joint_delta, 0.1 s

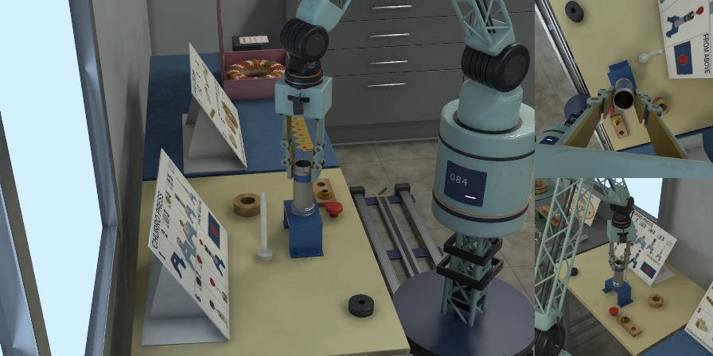R joints 18 28 115 0 37 143, 661 -203 1049, 0 0 -100, 33 -95 0, 48. Torso joints 152. Base. Camera 2008 785 1993, -67 -55 -50, -63 78 -2

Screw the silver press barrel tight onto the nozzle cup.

R500500500501500700490 B500500500
